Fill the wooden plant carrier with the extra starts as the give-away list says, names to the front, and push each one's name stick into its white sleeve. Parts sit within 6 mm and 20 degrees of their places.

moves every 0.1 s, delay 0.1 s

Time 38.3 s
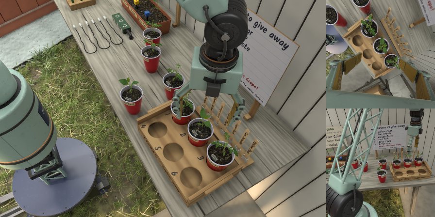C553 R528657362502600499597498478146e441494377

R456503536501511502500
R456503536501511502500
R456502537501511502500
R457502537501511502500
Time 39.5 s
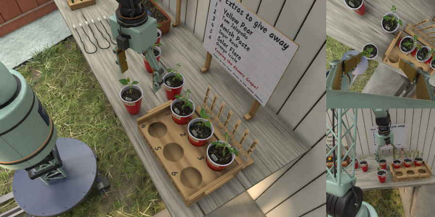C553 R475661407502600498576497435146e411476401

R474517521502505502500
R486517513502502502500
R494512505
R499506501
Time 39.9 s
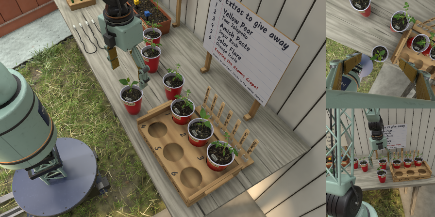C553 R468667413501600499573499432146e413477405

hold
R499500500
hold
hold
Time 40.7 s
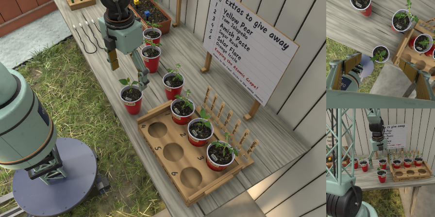C553 R467671413500600500573500432146e418479405

R500540500
R501536501
R500524500
R499510500
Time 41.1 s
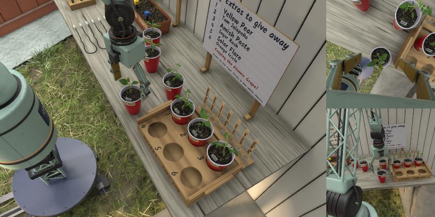C553 R467685413500600500573500432146e432488407

hold
hold
R500500500
R500501500500500500470
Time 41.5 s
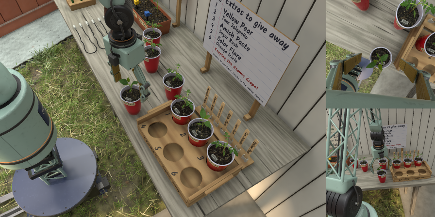C553 R467686413500600500573500432146e433488407

R500504500
R500508500
R500513500
R500516500
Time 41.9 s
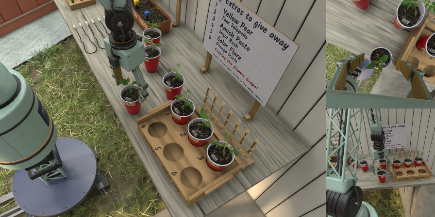C553 R467690413500600500573500432116e436490408

R500514500
R500511500
hold
R501502500
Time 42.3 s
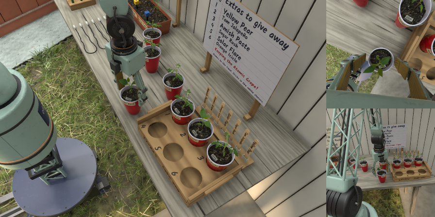C553 R467693413500600500573500432116e441494409

hold
R500500500500500500468
hold
hold
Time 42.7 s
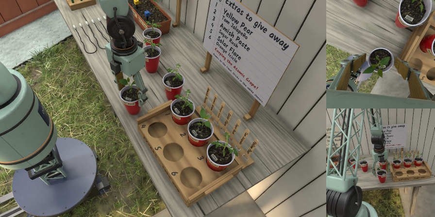C553 R467693413500600500573500432104e441494409

hold
hold
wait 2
R500500500500500500494
hold
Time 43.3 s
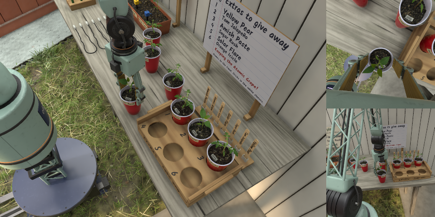C553 R467693413500600500573500432088e441494408

hold
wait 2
R500492500
R501483500500501500500
R501466499500502500500
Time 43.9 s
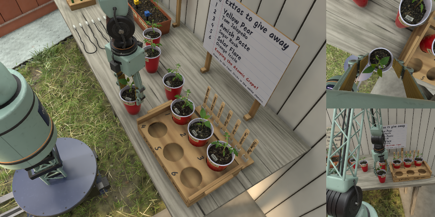C553 R467690413500600500573500431088e438491408

R504454496500504500500
R510449486500510500500
R519455475500517500500
R528465465500523501500
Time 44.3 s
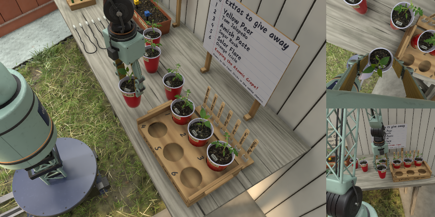C553 R472671407500600500563500422088e420480402

R533472459500526501500
R536478456499526500500
R535483455498524499500
R535495456497519498500
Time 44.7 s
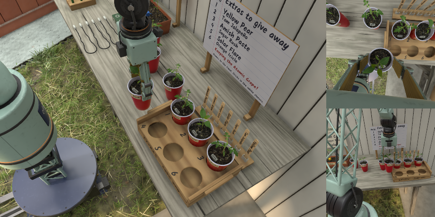C553 R485661391499600502531503405088e419480391

R532509459497513499500
R523525471498507499500
R511534485
R503529496
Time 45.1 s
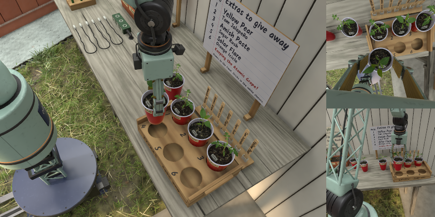C553 R495669379498600502519502402088e431486384

R500517499
R499506500
hold
hold
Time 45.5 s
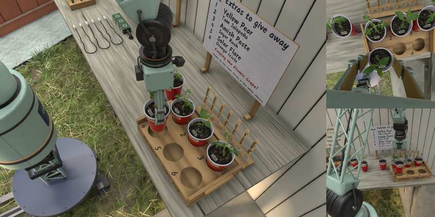C553 R495674378500600500519500402088e434488385

R501508499
R500517499500499500500
R500530499
R499536500
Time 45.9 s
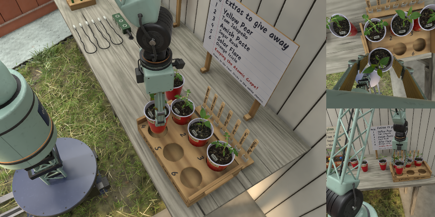C553 R495680378500600500520500402088e439492384

R500534500
R500525500
R499513500
R499506500500500500527
